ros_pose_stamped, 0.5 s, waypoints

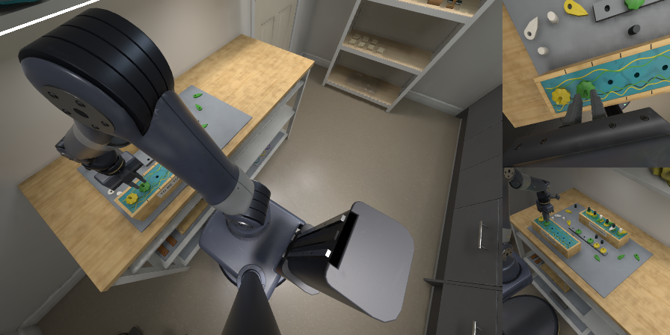R 438 138 123, -1 0 -100, 1 -100 0, 18. Base. Camera -22 101 674, 27 -39 -88, -82 -57 0
pose: {position: {x: 0.4381, y: 0.1382, z: 0.1234}, orientation: {x: -1.000, y: -0.004, z: 0.004, w: 0.000}}
gripper: {position: 0.0179}
base: {forward: 0.0000, left: 0.0000, turn_left: 0.000}

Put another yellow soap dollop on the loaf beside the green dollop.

pose: {position: {x: 0.4820, y: 0.0409, z: 0.1676}, orientation: {x: -1.000, y: 0.001, z: 0.001, w: 0.002}}
gripper: {position: 0.0219}
base: {forward: -0.0001, left: 0.0000, turn_left: 0.000}
